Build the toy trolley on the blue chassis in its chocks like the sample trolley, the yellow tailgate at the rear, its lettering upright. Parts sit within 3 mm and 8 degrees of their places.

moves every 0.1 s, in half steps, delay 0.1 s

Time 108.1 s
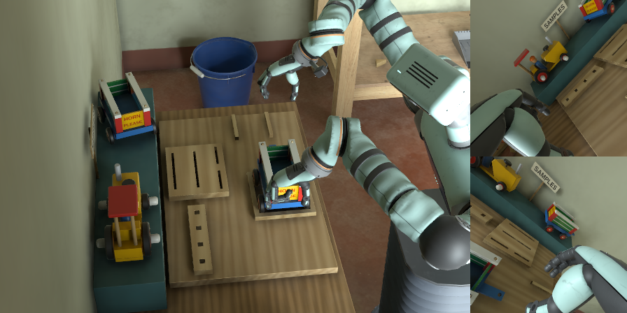C542 R523789622500600499402500518050t513508605i518570605m504571605e578755685 L524789530501600500599499513041t513497605i513425606m506463562e589752470

R495494521502506500500
R500496510
hold
hold
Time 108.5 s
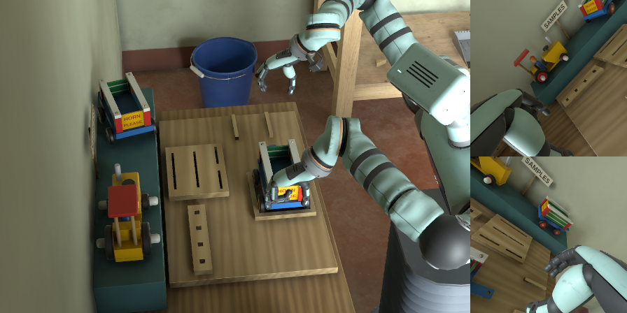C542 R522788626500600500402500522050t513508605i518570605m504571605e579757687 L524789530501600500599499513041t513497605i513425606m506463562e589752470

R502496500
hold
hold
hold
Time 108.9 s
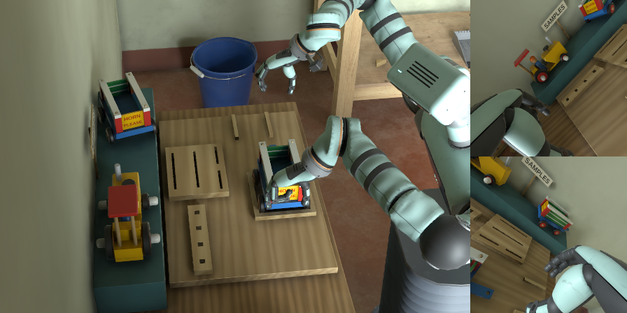C542 R522788626500600500402500522050t513508605i518570605m504571605e579757687 L524789530501600500599499513041t513497605i513425606m506463562e589752470

hold
hold
hold
hold
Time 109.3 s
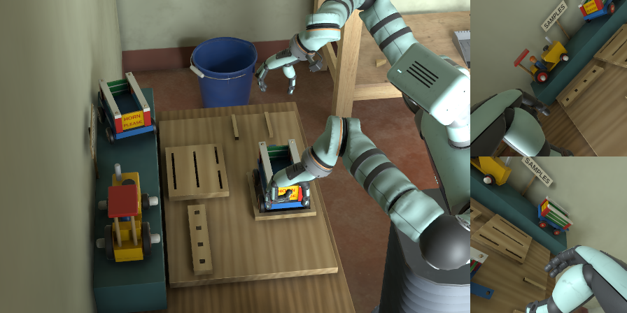C542 R522788626500600500402500522050t513508605i518570605m504571605e579757687 L524789530501600500599499513041t513497605i513425606m506463562e589752470

done
